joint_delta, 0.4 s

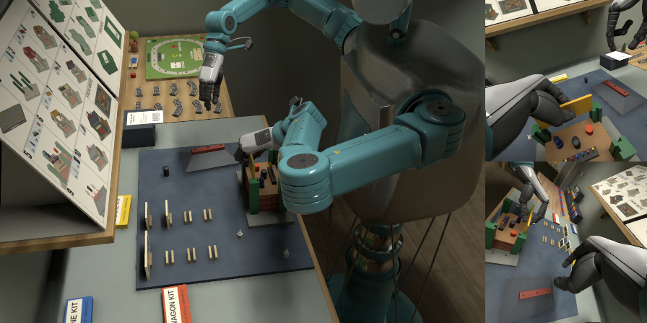R joints 122 63 -117 111 114 -45 -22, 470 -217 214, 3 5 -100, 50 86 5, 14, tips 16 27 124, 15 67 125, 6 43 74. L joints 92 22 -102 133 30 -82 131, 392 -33 150, 8 -46 -88, -100 -7 -6, 1, tips 15 -38 124, 20 -53 125, 5 -54 125. Torso joints 326. Base. Camera 562 1007 915, -12 -80 -60, -99 15 -1

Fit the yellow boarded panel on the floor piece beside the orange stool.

R500500500500500500500501t500500500i500500500m500500500 L479499485491470505502499t500486495i500510496m500505497 B500500500
